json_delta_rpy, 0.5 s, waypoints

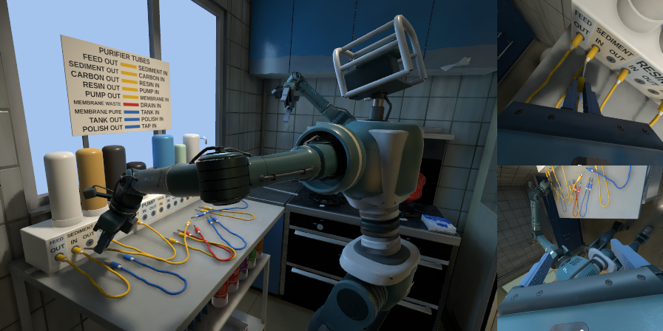R 451 -70 437, -32 65 -69, 35 -60 -72, 110. L 400 676 65, 33 37 -87, 74 -67 -1, 12. Base. Camera -293 778 431, 74 -64 -22, -65 -76 4

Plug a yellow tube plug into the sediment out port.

{"right": {"position": {"x": 0.0, "y": 0.2, "z": -0.1}}, "left": {"position": {"x": 35.4, "y": -7.1, "z": -17.0}, "rotation": {"roll": -0.4, "pitch": 0.0, "yaw": -23.7}, "grip": 0.00}}
